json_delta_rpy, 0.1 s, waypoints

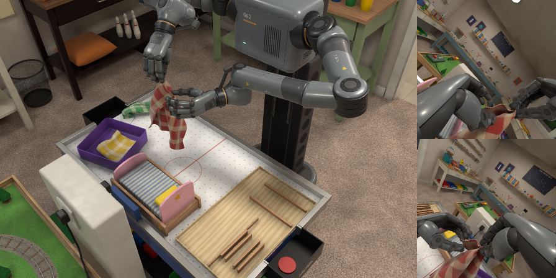R 538 -79 383, 18 7 -98, 92 33 20, 0, tips 15 37 124, 24 52 125, 6 54 127, -13 48 121. L 539 -28 331, 42 -91 0, -91 -42 -1, 28, tips 17 -24 123, 26 -69 125, 6 -69 125, -15 -70 121. Base. Camera 1137 750 1070, -50 -52 -69, -70 72 -4

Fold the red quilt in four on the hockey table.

{"right": {"position": {"x": -0.6, "y": 0.1, "z": 0.2}, "rotation": {"roll": -0.1, "pitch": 0.0, "yaw": 0.5}, "thumb": {"thumb_x": 4.7, "thumb_y": 28.7, "thumb_z": -11.7}, "index": {"index_x": -1.1, "index_y": -13.9, "index_z": -6.0}, "middle": {"middle_x": 0.0, "middle_y": -12.4, "middle_z": -6.2}, "ring": {"ring_x": -0.6, "ring_y": 0.4, "ring_z": 0.0}}, "left": {"position": {"x": 1.2, "y": -2.9, "z": -0.8}, "rotation": {"roll": 0.1, "pitch": 0.1, "yaw": -0.4}, "thumb": {"thumb_x": 0.0, "thumb_y": 0.3, "thumb_z": 0.1}, "index": {"index_x": 0.2, "index_y": -0.5, "index_z": 0.0}, "middle": {"middle_x": 0.0, "middle_y": 0.1, "middle_z": 0.0}, "ring": {"ring_x": -0.3, "ring_y": 0.1, "ring_z": 0.0}}, "base": {"forward": 0.6, "left": 0.0, "turn_left": 0.0}}
